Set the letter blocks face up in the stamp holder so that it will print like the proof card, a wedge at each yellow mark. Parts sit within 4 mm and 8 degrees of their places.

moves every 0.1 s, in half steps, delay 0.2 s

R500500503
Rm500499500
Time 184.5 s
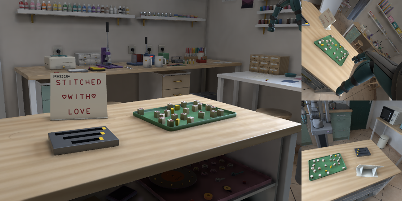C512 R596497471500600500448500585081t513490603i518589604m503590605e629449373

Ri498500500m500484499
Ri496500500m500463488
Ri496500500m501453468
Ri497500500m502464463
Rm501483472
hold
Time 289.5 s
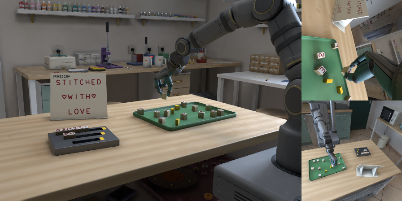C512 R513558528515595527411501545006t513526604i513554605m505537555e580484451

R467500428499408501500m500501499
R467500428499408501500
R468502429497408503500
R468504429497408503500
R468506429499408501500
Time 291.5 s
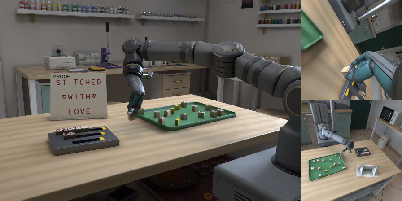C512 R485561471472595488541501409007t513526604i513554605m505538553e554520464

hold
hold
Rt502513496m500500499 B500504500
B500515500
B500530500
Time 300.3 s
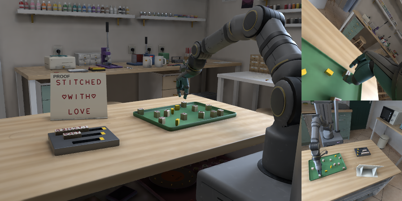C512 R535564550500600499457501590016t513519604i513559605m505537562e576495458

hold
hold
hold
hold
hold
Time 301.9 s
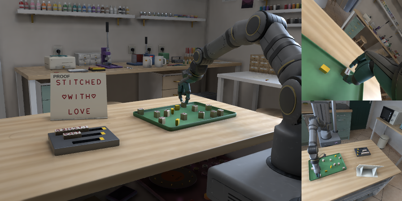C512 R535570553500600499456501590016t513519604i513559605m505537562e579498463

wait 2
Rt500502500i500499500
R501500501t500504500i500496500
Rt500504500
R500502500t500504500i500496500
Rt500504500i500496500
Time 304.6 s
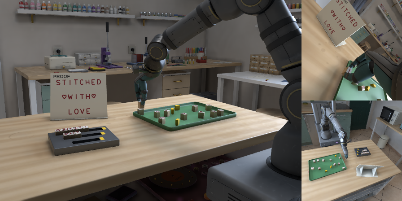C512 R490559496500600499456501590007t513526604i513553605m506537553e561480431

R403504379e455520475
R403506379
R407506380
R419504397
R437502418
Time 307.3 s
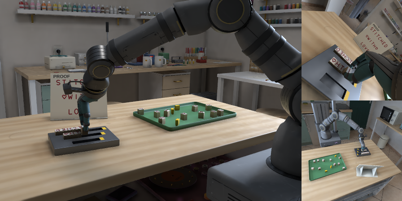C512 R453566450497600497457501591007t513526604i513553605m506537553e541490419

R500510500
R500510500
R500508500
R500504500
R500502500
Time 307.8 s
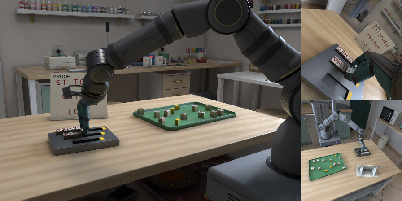C512 R453569450497600497458501591007t513526604i513553605m506537553e540491419

hold
hold
hold
Rt502508498i501492498m500501499
R501500501t500502499i500498499m500500499
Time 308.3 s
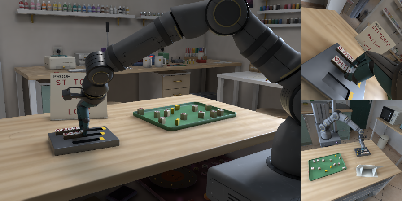C512 R453570450497600497458501591007t513526604i513553605m506537553e540491419

Rt500499500i500501500m500499500
Rt500499500i500501500m500499501
R501490501t500498500i500502500m500500501
R501478501t500498500i500502500
R506458506500502500500t500497500i500503500
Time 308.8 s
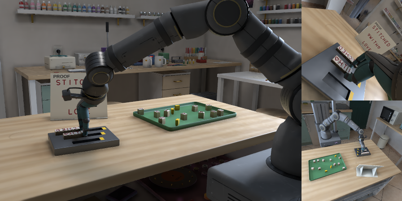C512 R453570450497600497457501591009t513524604i513555605m506537553e540491419

R514446511500508500500t500497500i500502500m500500502
R541454527500520500500t500497500m500500505
R565472542500532500500i500501500m500499506
R587492557501544499500m500500505
R595500563500548497500t500499500m500500504
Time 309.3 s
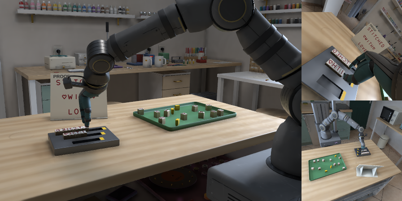C512 R455562452497600498462501592014t513521604i513558605m506537556e543488419

R601504566500552497500
R602504567500552497500
R602504567500552497500
R602504567500552497500
R604506569500552497500
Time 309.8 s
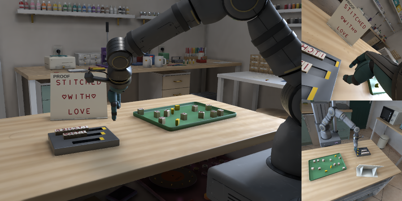C512 R475561465497600499496501600015t513520604i513559605m506536562e550483419

R602504567500552497500
R602506567500552497500
R598504566500552497500
R587504557500544497500
R568504545499536499500
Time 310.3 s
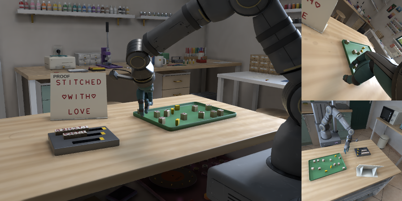C512 R497563479498600500534501594016t513520604i513559605m506536562e554480421

R548502531499524499500
R530500521499516499500
R517500514
R509500508500504500500
hold
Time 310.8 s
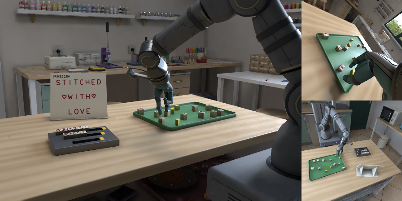C512 R511563489499600499557501582016t513520604i513559605m506536562e555480424

hold
hold
R496504507
R492510514
R489520520
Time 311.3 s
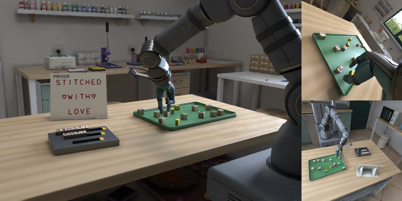C512 R512563490499600499558501581016t513520604i513559605m506536562e555480425

R489528520
R493530513
R496528507
R500520503
R501514501
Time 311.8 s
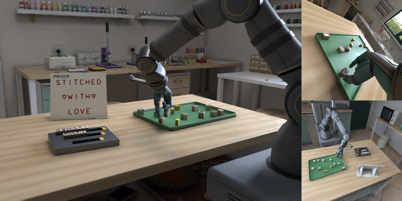C512 R510568493499600499558501581016t513520604i513559605m506536562e551483427

hold
hold
hold
R500502500t500502500i500498500
Rt500504500i500496500
hold
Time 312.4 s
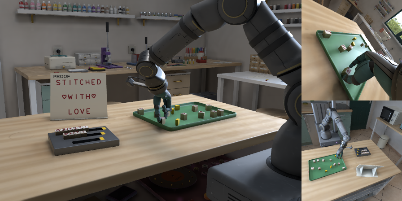C512 R510571493499600499558501581015t513520604i513559605m506536562e550484427

R501500501i500496500
Rt500503500i500496500
R501498501i500496500
R501490501t500499500i499500500
R501476501t500504499i500495498
R500454500t500509498i501490497m500500498
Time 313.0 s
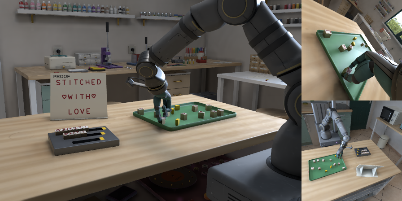C512 R510571493499600499558501581009t513524604i513554605m506536562e550485427

R494438497500498500500t501513496i502488496m500500497
R477434483500486500500
R455440466500474500500t501513496i502488496m500500497
R433462448500460500500t501512497
R419486437500452500500m500500497
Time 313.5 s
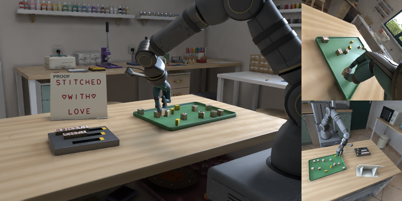C512 R509562492499600499557501582007t513525604i513552605m506537559e553482426

R411502431500446500500
R409508430500444500500
R408508428500444500500m500500498
R408508428500446500500
R408508428500446500500
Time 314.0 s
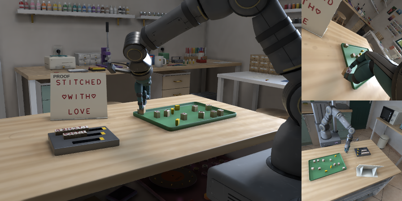C512 R491558479500600499525501597007t513525604i513552605m506537556e553481421

R409508430499444501500m500501498
R409508430499444501500
R412508433499446501500
R423506441500454500500
R440506452500464500500
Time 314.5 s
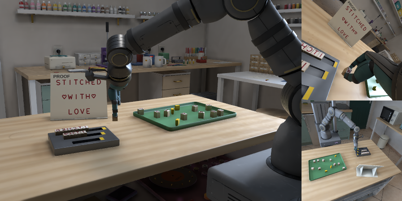C512 R471560463500600499483501599007t513525604i513552605m506537553e549483419

R460504469499474501500
R474502480499484501500
R487500490499490501500
R493500496
hold
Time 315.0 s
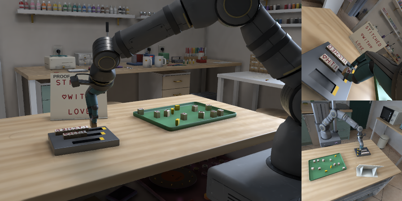C512 R459561453501600499458501591008t513525604i513552605m506538553e545487418

hold
R501498501
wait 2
R501500501500500503500
R500504503497500509500
R500510503496498510500
R501512504
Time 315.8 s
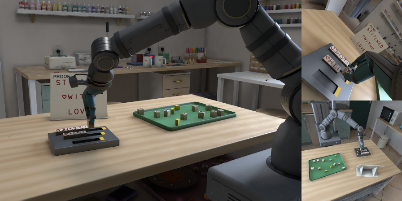C512 R457561452500600499456501590008t513525604i513552605m506538553e544487418

R500514503
R500514500
R500514500
R500512500
R500512503
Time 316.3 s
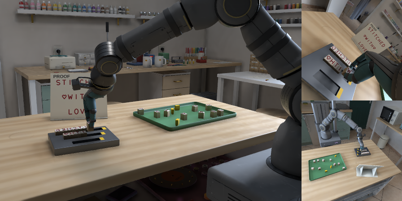C512 R457564452496600497456501590008t513525604i513552605m506538553e544487419

R500510503
R501510501
R500510500
R500510500
R499510499
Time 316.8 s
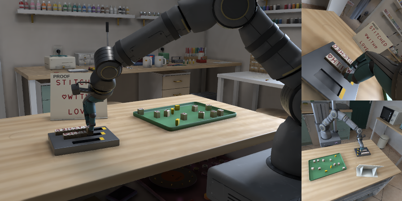C512 R457567452496600497456501590008t513525604i513552605m506538553e543488418

R499508499
hold
R500502500
hold
hold
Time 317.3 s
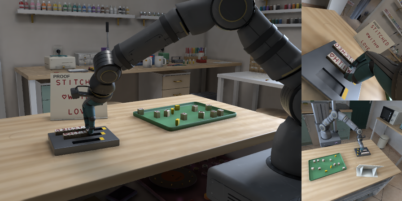C512 R456569452496600497456501590007t513525604i513552605m506538553e542488418

hold
R501500501t500509498i501492498
Rt500503499i500498499
Rt500499500i500501500
Rt500498500i500501500
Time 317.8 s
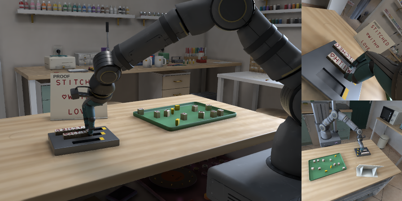C512 R456569452496600497456501590008t513525604i513553605m506538553e542489418

R501490501t500498500i500501500
R503476503t500497500i500502500
R509456508t500497500i500503500
R518440518500496500500i500503500m500500502
R540446545500490500500t500498500i500503500m500499505
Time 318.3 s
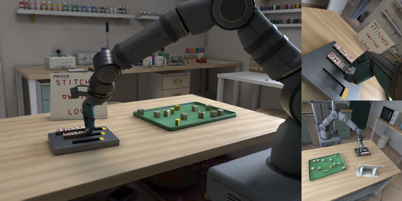C512 R456568452496600497456501590011t513522604i513555605m506538553e543488418

R565458573501482499500m500500505
R587472597500478497500m499500505
R597476607500474497500m499500505
R602480610501474499500m500499503
R608482610501472499500m500500503
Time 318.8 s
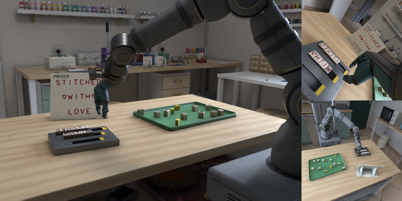C512 R466558463497600497448501585016t512520604i513559605m506537558e553481422

R612486605501472499500
R618492600501472499500m500500501
R622500593501470499500
R628504587501470499500
R631510581501470499500e571500536
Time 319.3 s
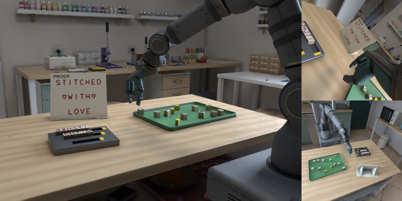C512 R489555485498600497432501573016t512520604i513559605m505537562e568476428

R633514578501470499500
R636518573501470499500
R639520570501470499500
R639522564503470500500
R638524560503470500500
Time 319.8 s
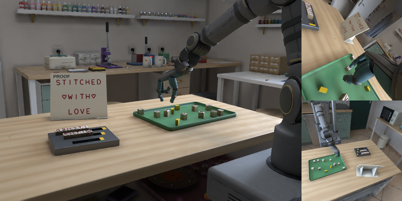C512 R517557503500600498417501556016t512520604i513559605m505536562e583476436

R620522549501474499500
R595518538501480499500
R564514524501486499500
R541510515
R524506510501496499500
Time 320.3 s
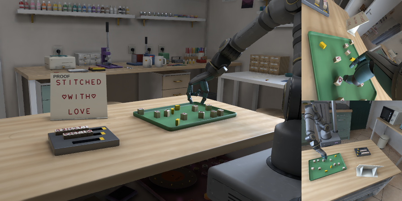C512 R544562514500600499408501538016t512519604i513559605m505536562e597480443

R514504506
R506502503500498500500
hold
hold
hold
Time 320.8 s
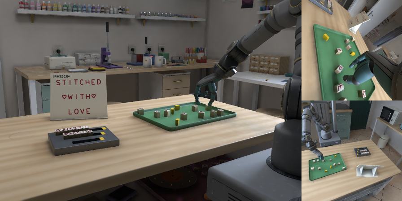C512 R550564517501600500406501535016t512519604i513559605m505536562e600482445

hold
hold
R499498501
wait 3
R493504493
R489510486
R486520480
R486528480
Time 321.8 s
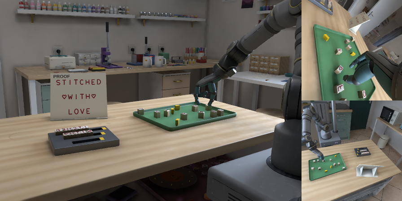C512 R549564516500600500406500534016t512519604i513559605m505536562e599482445

R490530487
R493528493
R497522497
R500516500
hold
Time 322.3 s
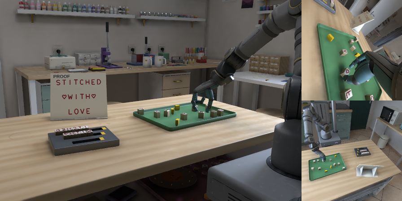C512 R547569513500600500406500534016t512519604i513559605m505536562e600482445

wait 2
R500500500t500502500i500498500
R500502500t500504500i500496500
Ri500496500
Rt500504500i500496500
Rt500503500i500496500
